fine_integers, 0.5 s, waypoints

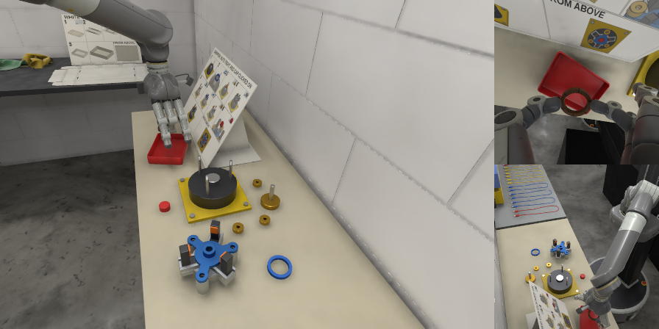R 644 338 93, -2 -7 -100, -14 -99 7, 47, tips 0 -38 159, 30 105 171, 0 33 160, -30 105 171. Camera 337 -386 523, 54 59 -60, 77 -64 7
64354,33838,9339,30603,-2194,-182,4694,0,-3756,15906,3034,10463,17123,0,3268,16010,-3034,10481,17123

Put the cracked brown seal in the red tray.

64398,33959,8842,30683,-2220,-119,3205,0,-3377,15753,3034,10430,17141,0,2625,15806,-3034,10525,17105
